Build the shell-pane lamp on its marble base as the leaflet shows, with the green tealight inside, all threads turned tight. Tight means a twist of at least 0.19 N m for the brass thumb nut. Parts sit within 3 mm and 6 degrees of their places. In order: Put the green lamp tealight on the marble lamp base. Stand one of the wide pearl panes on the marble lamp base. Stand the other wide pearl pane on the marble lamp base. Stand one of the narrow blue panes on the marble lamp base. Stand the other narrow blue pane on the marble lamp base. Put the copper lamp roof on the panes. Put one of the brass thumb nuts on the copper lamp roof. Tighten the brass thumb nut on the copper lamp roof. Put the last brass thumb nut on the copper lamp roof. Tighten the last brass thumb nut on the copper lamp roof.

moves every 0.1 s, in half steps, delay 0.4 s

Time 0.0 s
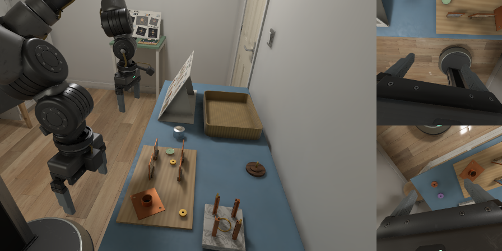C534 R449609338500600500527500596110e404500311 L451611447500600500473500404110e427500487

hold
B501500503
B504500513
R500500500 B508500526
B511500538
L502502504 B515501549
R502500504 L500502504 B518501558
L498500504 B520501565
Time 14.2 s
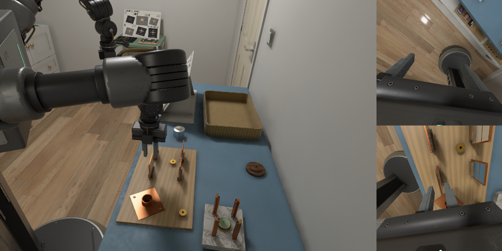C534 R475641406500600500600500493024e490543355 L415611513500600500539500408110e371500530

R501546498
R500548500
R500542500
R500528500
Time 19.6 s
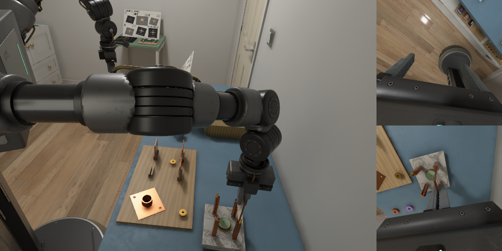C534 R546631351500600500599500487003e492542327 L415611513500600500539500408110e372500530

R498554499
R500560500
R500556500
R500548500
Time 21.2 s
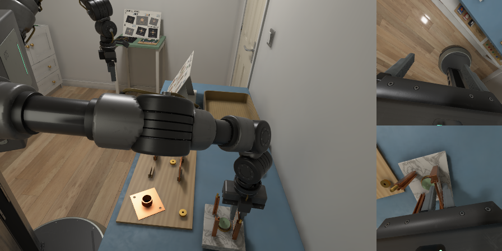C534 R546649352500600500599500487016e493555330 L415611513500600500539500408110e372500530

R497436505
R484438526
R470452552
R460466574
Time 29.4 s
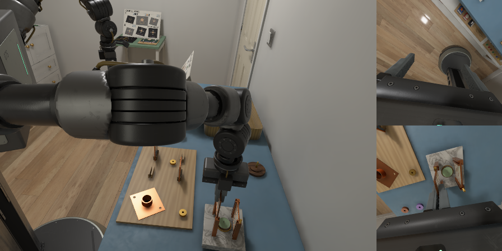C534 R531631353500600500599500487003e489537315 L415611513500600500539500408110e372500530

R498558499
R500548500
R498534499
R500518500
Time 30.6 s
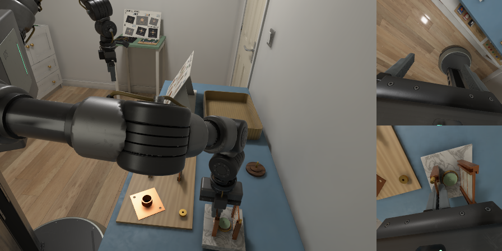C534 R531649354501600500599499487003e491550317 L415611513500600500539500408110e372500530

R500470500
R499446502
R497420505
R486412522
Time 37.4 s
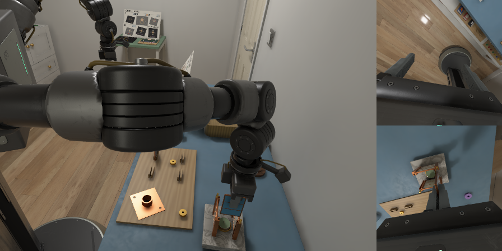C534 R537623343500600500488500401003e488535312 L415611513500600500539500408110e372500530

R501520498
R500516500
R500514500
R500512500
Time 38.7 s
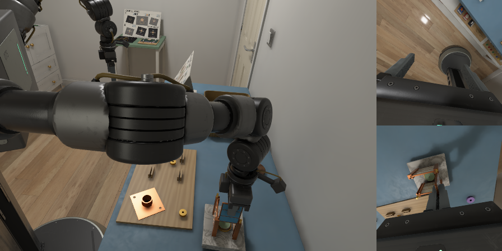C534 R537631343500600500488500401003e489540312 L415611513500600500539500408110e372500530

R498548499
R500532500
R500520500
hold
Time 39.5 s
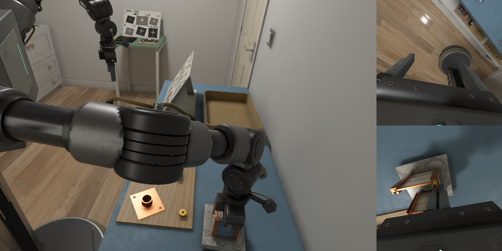C534 R537649343500600500488500401003e490552314 L415611513500600500539500408110e372500530

hold
R500502500500500500500
R500500500
R500488500
R500470500
R500450500
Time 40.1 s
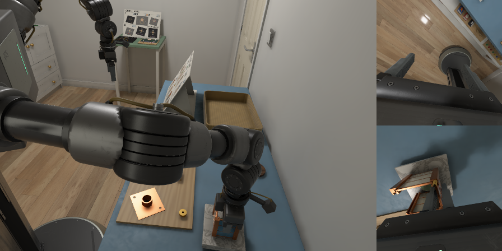C534 R537649343500600500487500401016e490552314 L415611513500600500539500408110e372500530

R497438501
R488438516500508500500e494454494
R471450541500520500500e496462500
R453462565500532500500e501482510
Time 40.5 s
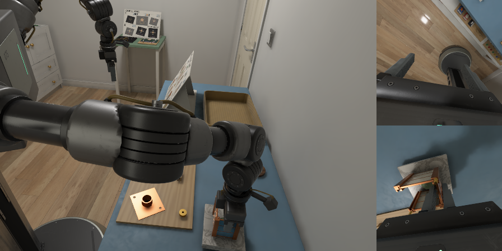C534 R537645343500600500487500401016e490550314 L415611513500600500539500408110e372500530

R442472584499542502500e503490518
R437482591499546502500e506494532
R435488594500546500500e506484544
R434490596502546501508e507488549
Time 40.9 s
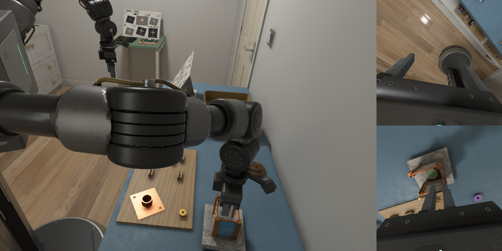C534 R533634349500600500477501403016e489542312 L415611513500600500539500408110e371500530

R433494595502548501500e507488558
R434498593501548503500e505486569
R435500594499548502500e505494573
R434500596500548500500e502502577
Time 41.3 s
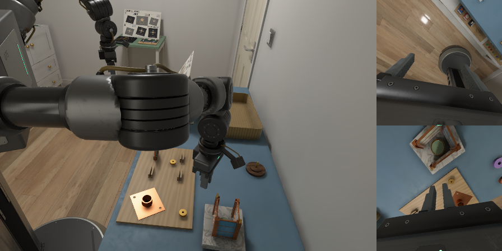C534 R520630369501600500447501415016e490540318 L415611513500600500539500408110e371500530

R435504594502548501500e498496581
R434506593502548501500e494496583
R435506591500548500500e491506588
R434510593500546500500e488518589
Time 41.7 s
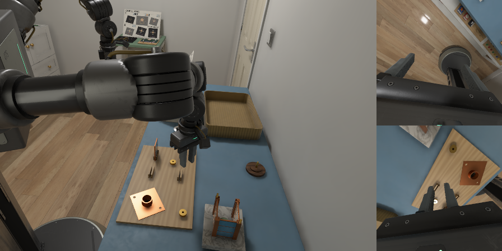C534 R506629389500600500421500439024e491537332 L415611513500600500539500408110e372500530

R435514594502546501500e480512593
R439522589502546501500e475508590
R441528586500544500500e471522593
R453534565500534500500e477534573
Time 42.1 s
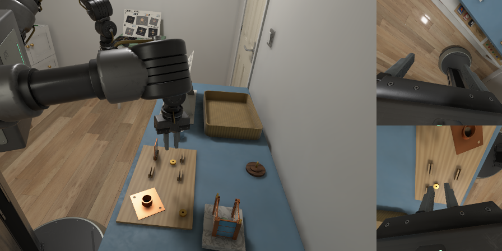C534 R492631409501600500405501470024e490538350 L415611513500600500539500408110e372500530

R472536539502518501500e487534541
R491530515502508501500e494524517
R499516502
R501502498
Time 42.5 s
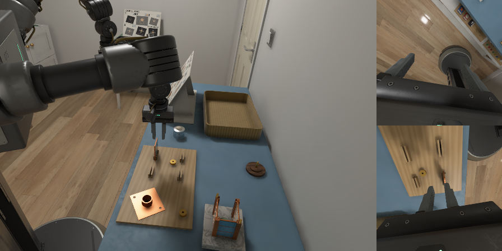C534 R479636428500600500400500502024e486541370 L415611513500600500539500408110e371500529

hold
hold
R502516501
R503534499
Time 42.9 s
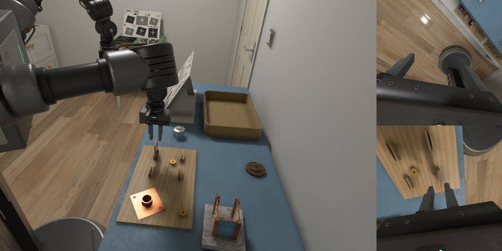C534 R477641431500600500400500508024e484546376 L415611513500600500539500408110e371500530

R501546498
R500548500
R500538500
R500526500
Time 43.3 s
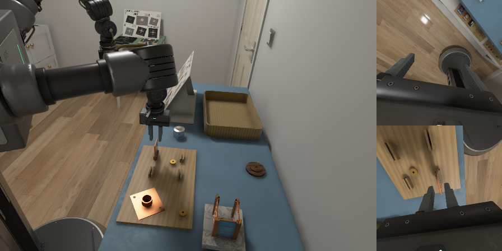C534 R477643431500600500400500508024e484547376 L415611513500600500539500408110e371500530

R500514500
hold
hold
R498500499500500500476
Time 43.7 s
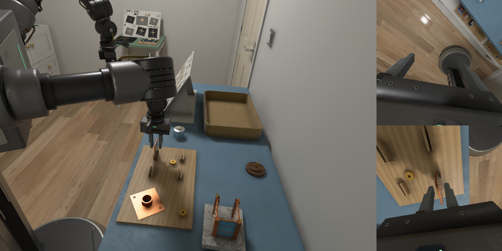C534 R477652431500600500400500508024e483554377 L415611513500600500539500408110e371500530

hold
hold
R500498500
hold
hold
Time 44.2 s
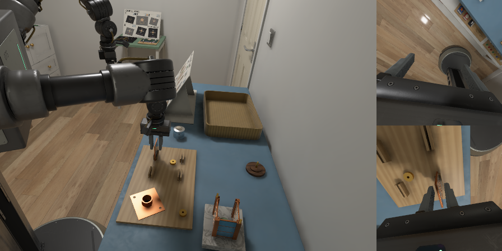C534 R477653431500600500400500507024e483555377 L415611513500600500539500408110e371500530

hold
hold
R500480500
R500460500
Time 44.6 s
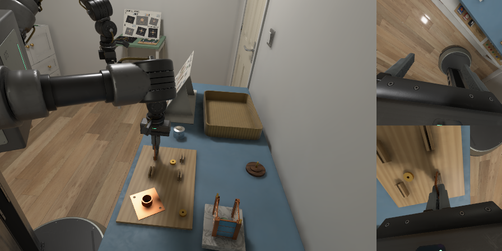C534 R477653431500600500400500507003e483555377 L415611513500600500539500408110e371500530

R501442498
R504434493500496500500e503446488
R523434474500484500500
R543440453500472500500
R556448436500460500500
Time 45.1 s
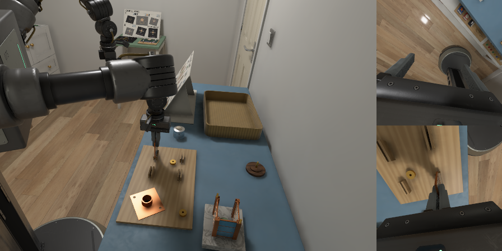C534 R477647431500600500400500507003e484552377 L415611513500600500539500408110e371500530

R566452426500454500500
R571458422500452500500
R572462420498450499500e508458430
R572468420498448499500e503460434
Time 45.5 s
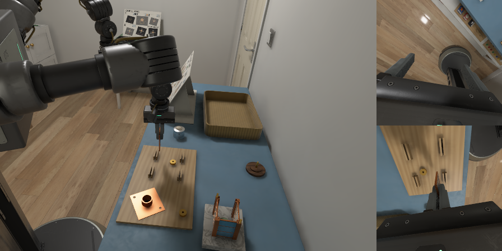C534 R483634425500600501400500493003e486541370 L415611513500600500539500408110e372500530

R573470418498448499500e501466433
R575472415500448500500e499470436
R577474416500448500500
R576476418500448500500e499488448
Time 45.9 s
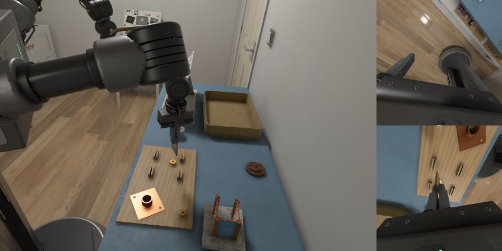C534 R498625408500600500409500458003e489532354 L415611513500600500539500408110e372500530

R576478418498446499500e500498451
R574484417498446499500e500502458
R574488417498446499500e502508466
R573494418499448497500e502510473
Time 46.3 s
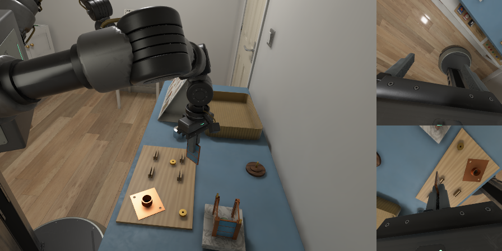C534 R514620390500600501432500427003e489526340 L415611513500600500539500408110e371500530

R569506425501452498500e506522483
R550516446500466500500e507526493
R529526468498480499500
R512526488498490499500
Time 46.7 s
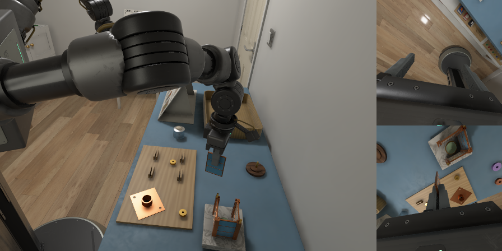C534 R530616372500600500465500406003e489526331 L415611513500600500539500408110e372500530

R504520498
R499510502
hold
hold
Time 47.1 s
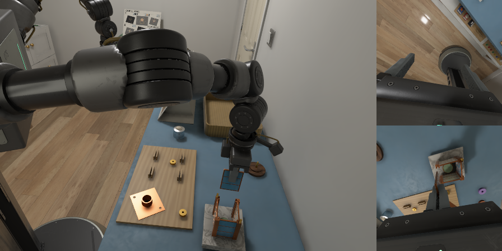C534 R539621362500600500486500401003e490531329 L415611513500600500539500408110e372500530

R498510499
R498520499500498500500
R498526499e505526496
R501524498e504528493
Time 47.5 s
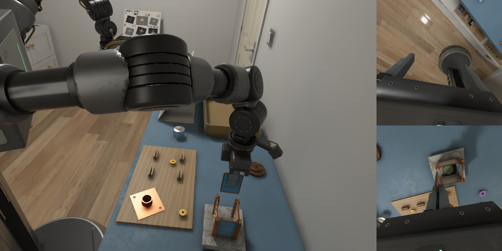C534 R540622362500600500487500401003e490533329 L415611513500600500539500408110e372500530

R501522498e504524498
R500516500e502516497
R499514502
R500512500
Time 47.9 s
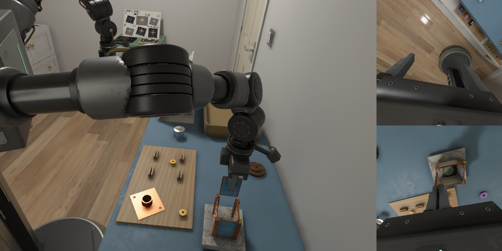C534 R539627362500600500488500401003e491535329 L415611513500600500539500408110e372500530

hold
hold
hold
R498518499
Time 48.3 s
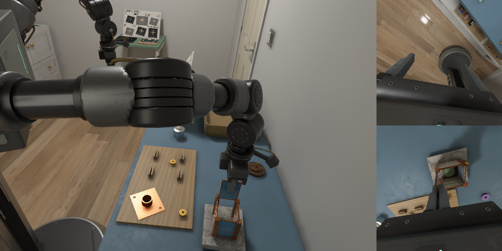C534 R539630362500600500488500401003e491539328 L415611513500600500539500408110e372500530

R498538499
R500554500
R500560500
R500556500
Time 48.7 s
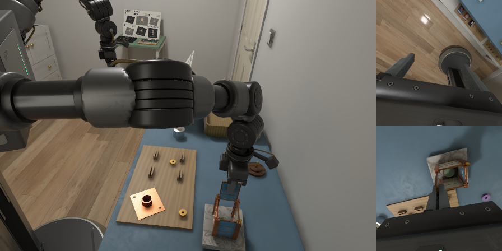C534 R540631362500600500488500401003e492540329 L415611513500600500539500408110e372500530

R500546500
R500532500
R499520502
R500508500
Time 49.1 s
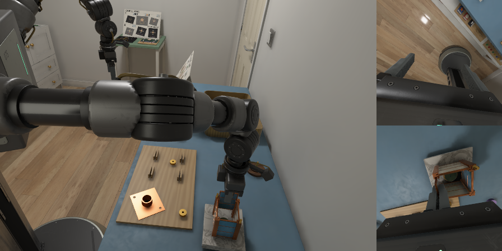C534 R539643362500600500488500401003e492547330 L415611513500600500539500408110e372500530

hold
hold
R500500500
R500500500500500500513
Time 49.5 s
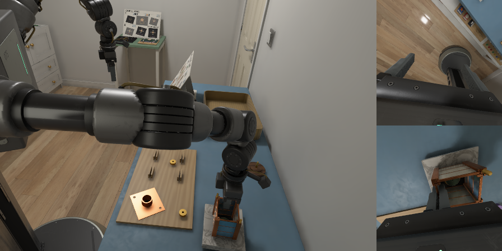C534 R539649362500600500488500401003e493552331 L415611513500600500539500408110e372500530

hold
hold
hold
R500498500
R500482500
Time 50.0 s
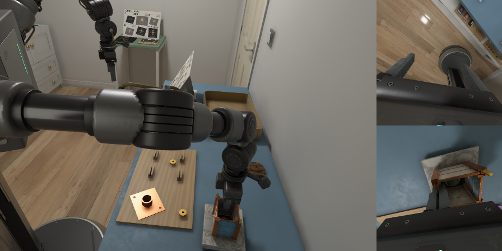C534 R539649362500600500488500401004e493552331 L415611513500600500539500408110e372500530

R500462500
R500438500
R497422501
R490426501500496500500
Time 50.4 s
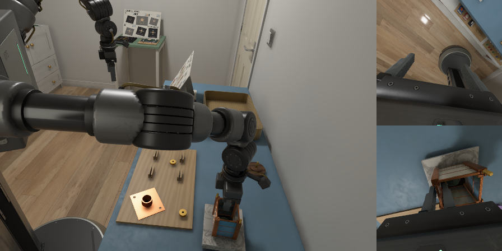C534 R539649362500600500488500401016e493552331 L415611513500600500539500408110e372500530

R477444503500488500500
R452468506500472500500
R425486511500456500538e490470459
R406502515500444500500e490478459
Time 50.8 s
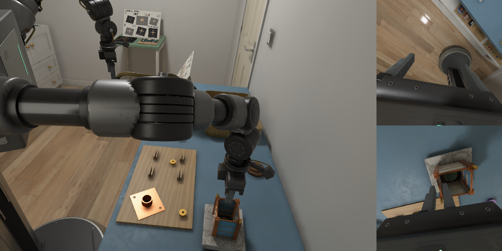C534 R540638362500600500488500401016e492545329 L415611513500600500539500408110e372500530

R396512516499440502500e492486467
R396522516499440502500e495494478
R396528516501440503500
R398534517502440501500
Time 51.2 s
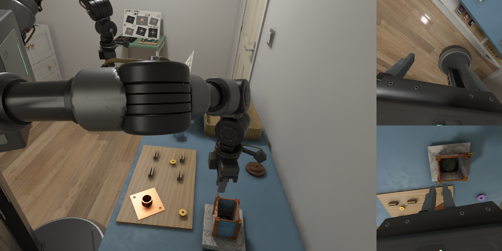C534 R530630363501600500507500400016e490537322 L415611513500600500539500408110e372500530

R399538516500442500500
R400544514499442502500
R406546515499444502500
R413552515501448503500
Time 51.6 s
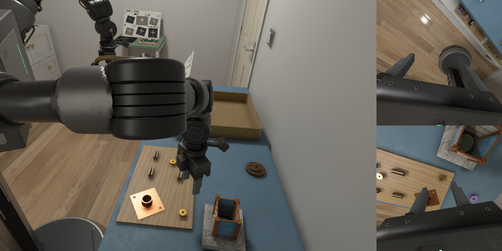C534 R508634367501600500549500413054e489535316 L415611513500600500539500408110e372500530

R424556512502456501500e509554527
R451554507500472500500e507558519
R477544503500488500500
R493524500502496501500
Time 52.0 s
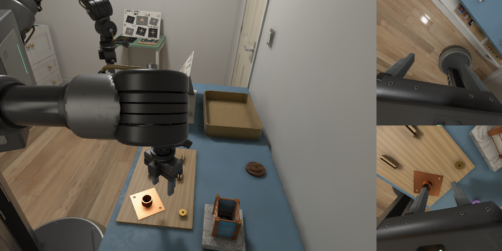C534 R487643370501600500581499441054e490540319 L415611513500600500539500408110e372500530

R497508501
hold
hold
R502518504
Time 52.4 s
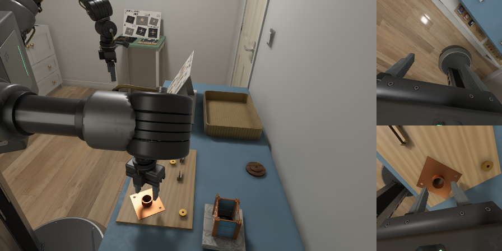C534 R476654372500600500592500461054e492551324 L415611513500600500539500408110e371500529

R502536504500502500500
R502540501
R502530501
R500516500
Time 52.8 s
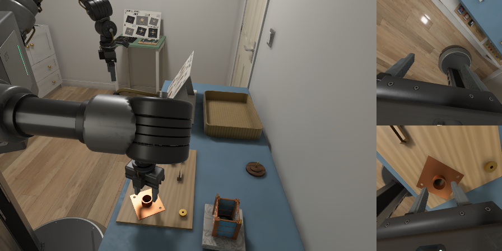C534 R476655372500600501592500462054e492552324 L415611513500600500539500408110e371500529

hold
hold
R500500500500500500471
R500500500
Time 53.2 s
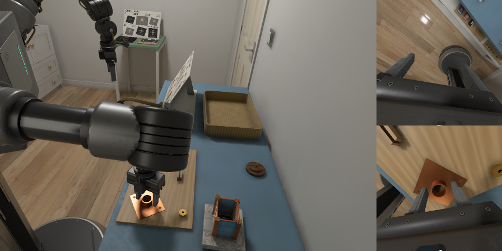C534 R476662373500600500592500461054e492558325 L415611513500600500539500408110e371500529

hold
hold
hold
hold
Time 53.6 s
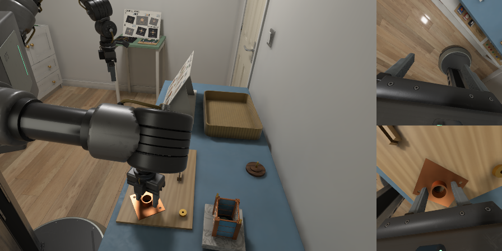C534 R476663373500600500592500461052e492558325 L415611513500600500539500408110e371500529

R504478498500502500490
R512456496
R534434490500508500500
R554422484498516499500e493436465
R573420477500522500500e488434458
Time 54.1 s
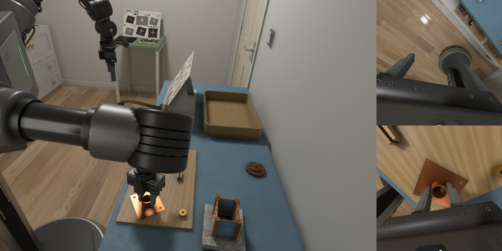C534 R476663373500600500592500461035e492558325 L415611513500600500539500408110e371500529

R582430473500522500500e487446464
R590438471500524500500
R593446470500526500500
R596452470498526499500
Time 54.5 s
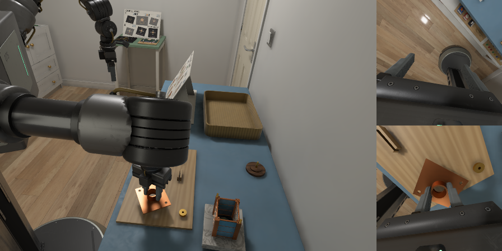C534 R481652371500600500590500457035e491548320 L415611513500600500539500408110e371500529

R598456471498526499500
R599460469500526500500
R601466468500528500500
R601480468499528497500
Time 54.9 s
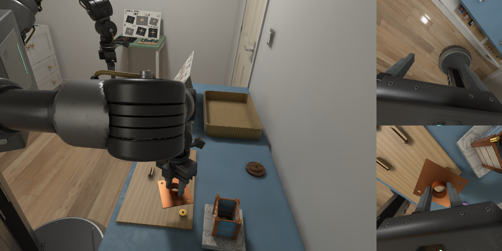C534 R502637364500600501580501440035e489539312 L415611513500600500539500408110e372500530

R595492471499526497500
R567510478498518499500
R538524488498510499500
R515528495
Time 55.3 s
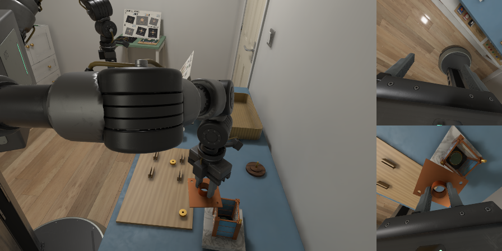C534 R523628358499600501566501425035e488536313 L415611513500600500539500408110e372500530

R504522498
R500512500
R500504500500502500500
hold
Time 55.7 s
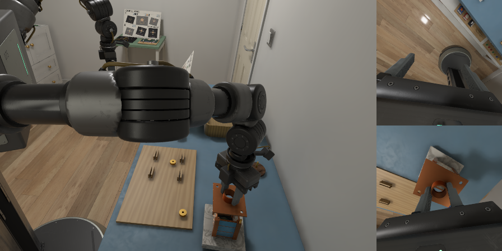C534 R538629353500600500555501417035e490539320 L415611513500600500539500408110e372500530

hold
R497504501
R497508501
R498512499
